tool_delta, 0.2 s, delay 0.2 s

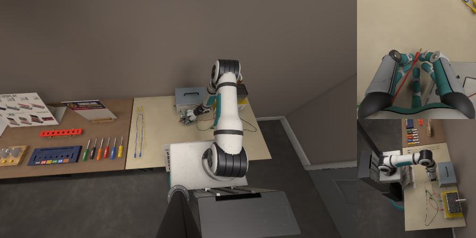R 43 954 476, -65 76 -4, 17 20 96, 25, tips 0 -21 146, 19 -6 147, 12 17 147, -12 17 146, -20 -7 147. Base. Camera 1792, 0 89 45, 100 0 0

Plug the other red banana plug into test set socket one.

R501501521498500502500t500500501i500500500m500500500r500500500l499500500 B500500500
